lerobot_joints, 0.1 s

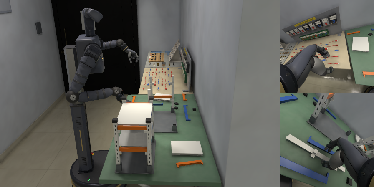R joints -34 16 -6 127 -9 -58 31, 314 -247 55, 0 0 -100, 98 -20 0, 39, tips 15 20 124, 24 74 126, 6 74 125, -10 40 66, -22 39 59. L joints -46 65 48 126 67 -59 35, 408 422 306, 8 -25 -97, -98 -22 -3, 40, tips 15 -19 125, 24 -74 125, 6 -75 125, -10 -40 66, -22 -39 60. Torso joints 860. Base. Camera 214 -2009 903, 9 93 -36, 99 -11 -4
{"right_j1.pos": -34.2, "right_j2.pos": 15.9, "right_j3.pos": -6.1, "right_j4.pos": 127.0, "right_j5.pos": -8.5, "right_j6.pos": -58.1, "right_j7.pos": 31.0, "right_grip.pos": 41, "right_thumb_x.pos": 15.2, "right_thumb_y.pos": 19.8, "right_thumb_z.pos": 123.9, "right_index_x.pos": 24.2, "right_index_y.pos": 73.6, "right_index_z.pos": 125.6, "right_middle_x.pos": 6.3, "right_middle_y.pos": 74.2, "right_middle_z.pos": 125.3, "right_ring_x.pos": -9.9, "right_ring_y.pos": 39.9, "right_ring_z.pos": 66.4, "right_little_x.pos": -21.7, "right_little_y.pos": 38.9, "right_little_z.pos": 59.5, "left_j1.pos": -45.8, "left_j2.pos": 64.5, "left_j3.pos": 48.0, "left_j4.pos": 126.2, "left_j5.pos": 67.4, "left_j6.pos": -59.3, "left_j7.pos": 35.3, "left_grip.pos": 42, "left_thumb_x.pos": 15.1, "left_thumb_y.pos": -19.2, "left_thumb_z.pos": 124.6, "left_index_x.pos": 23.5, "left_index_y.pos": -73.7, "left_index_z.pos": 124.9, "left_middle_x.pos": 6.5, "left_middle_y.pos": -74.5, "left_middle_z.pos": 125.0, "left_ring_x.pos": -9.9, "left_ring_y.pos": -40.5, "left_ring_z.pos": 66.1, "left_little_x.pos": -21.6, "left_little_y.pos": -39.4, "left_little_z.pos": 59.9, "t1.pos": 859.7, "forward.pos": 0.0, "left.pos": 0.0, "turn_left.pos": 0.0}

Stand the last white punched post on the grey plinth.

{"right_j1.pos": -34.3, "right_j2.pos": 15.8, "right_j3.pos": -6.1, "right_j4.pos": 126.4, "right_j5.pos": -8.8, "right_j6.pos": -57.4, "right_j7.pos": 31.1, "right_grip.pos": 41, "right_thumb_x.pos": 15.3, "right_thumb_y.pos": 19.8, "right_thumb_z.pos": 123.9, "right_index_x.pos": 24.2, "right_index_y.pos": 73.3, "right_index_z.pos": 125.6, "right_middle_x.pos": 6.3, "right_middle_y.pos": 73.6, "right_middle_z.pos": 125.5, "right_ring_x.pos": -9.9, "right_ring_y.pos": 39.8, "right_ring_z.pos": 66.3, "right_little_x.pos": -21.3, "right_little_y.pos": 39.4, "right_little_z.pos": 59.1, "left_j1.pos": -45.8, "left_j2.pos": 64.5, "left_j3.pos": 47.9, "left_j4.pos": 126.2, "left_j5.pos": 67.5, "left_j6.pos": -59.2, "left_j7.pos": 35.2, "left_grip.pos": 42, "left_thumb_x.pos": 15.4, "left_thumb_y.pos": -18.8, "left_thumb_z.pos": 123.9, "left_index_x.pos": 23.5, "left_index_y.pos": -73.9, "left_index_z.pos": 125.0, "left_middle_x.pos": 6.4, "left_middle_y.pos": -74.7, "left_middle_z.pos": 125.1, "left_ring_x.pos": -9.9, "left_ring_y.pos": -40.5, "left_ring_z.pos": 66.2, "left_little_x.pos": -21.4, "left_little_y.pos": -39.4, "left_little_z.pos": 60.0, "t1.pos": 859.7, "forward.pos": 0.0, "left.pos": 0.0, "turn_left.pos": 0.0}
